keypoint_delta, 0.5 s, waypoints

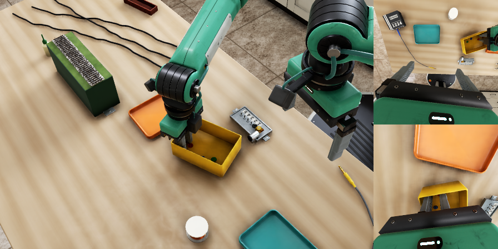R -63 862 622, 0 100 0, 54 0 84, 18. L 166 579 438, 0 100 0, -48 0 88, 110. Camera 886, -5 79 62, 100 7 0

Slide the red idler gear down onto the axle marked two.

R508509506498500499500501498 L500500501500500500500499500
